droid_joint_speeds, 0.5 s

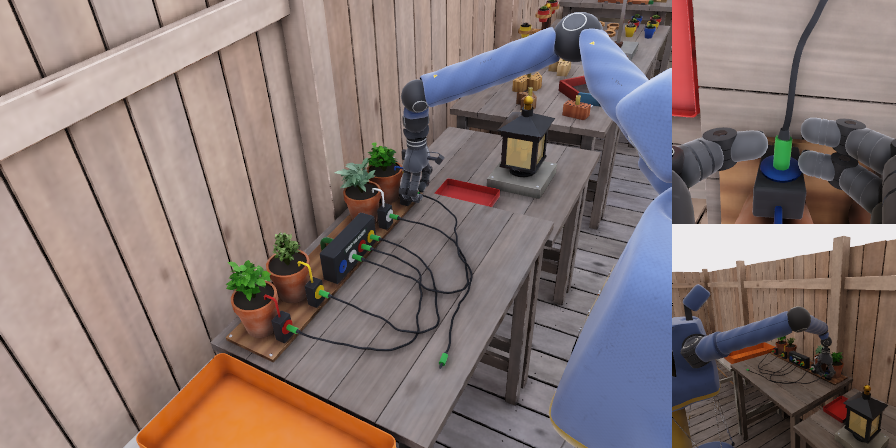R joints 115 35 -129 87 -67 21 37, 871 -316 904, 0 0 -100, -23 97 0, 26, tips 0 -25 159, 15 23 160, -15 24 160. Torso joints 608. Base. Camera -112 859 1913, 63 -52 -58, -70 -71 -12

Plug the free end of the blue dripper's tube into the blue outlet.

[0.03, 0.01, 0.01, 0.02, -0.03, 0.01, 0.00, 0.79, 0.000, 0.005, -0.001, 0.000, -0.004, 0.001, 0.000, -0.005, -0.001, 0.000, 0.000, 0.000, 0.000]
